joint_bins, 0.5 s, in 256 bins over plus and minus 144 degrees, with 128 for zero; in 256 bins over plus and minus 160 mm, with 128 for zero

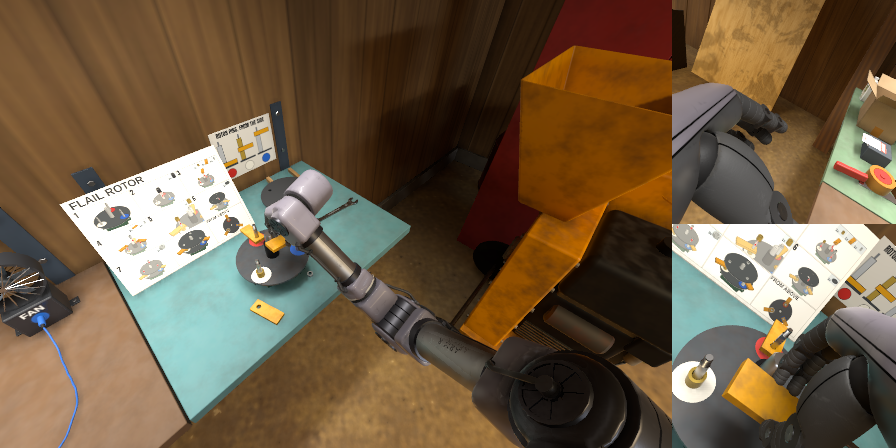R joints 32 24 103 17 -98 14, 578 -415 194, 0 0 -100, 98 -21 0, 30, tips 15 26 124, 23 71 125, 5 71 125, -13 68 122, -32 67 109. L joints 46 6 103 -55 -106 99, 538 459 402, 71 41 -57, 50 -87 0, 96, tips 15 12 123, 26 -105 124, 5 -106 125, -16 -106 122, -40 -102 103. Torso joints 459. Base. Head -58 45. Camera 203 -69 735, 37 -60 -71, -85 -53 0

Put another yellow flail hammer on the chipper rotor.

131 121 122 135 130 108 42 128 128 128 128 128 128 128 128 128 128 128 128 128 128 128 128 128 128 128 128 128 255 128 128 128 128 128 128 128 128 128 128 128 128 128 128 128 128 128 128 128 128 128
